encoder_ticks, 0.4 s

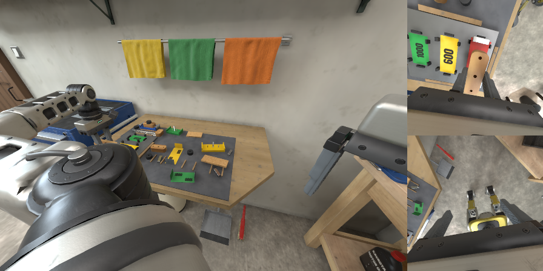R joints 119 10 -79 104 -58 97 -81, 278 29 282, 0 0 -100, 0 -100 0, 110. L joints 93 134 -87 80 88 -94 -104, 8 694 99, 0 0 -100, -76 -65 0, 33. Torso joints 421. Base. Head 56 32. Camera 90 74 436, 47 70 -54, 83 -56 0
3405,2162,1151,3233,1390,3155,1129,110,3103,3576,1057,2958,3045,974,865,33,421,0,0,2048,2685,2417

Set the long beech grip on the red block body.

3407,2161,1153,3229,1393,3158,1127,110,3104,3575,1056,2960,3041,974,873,0,419,0,0,2048,2685,2417
